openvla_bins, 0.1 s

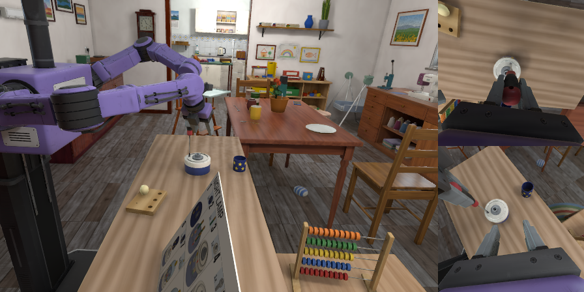R -57 -60 997, 16 58 80, 93 18 -32, 50. L -122 -98 1135, -5 93 37, 2 -37 93, 31. Base. Camera 1328, 5 -93 -37

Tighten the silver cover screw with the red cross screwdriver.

128 128 128 128 128 128 136 127 128 128 130 89 112 57 128 128 128
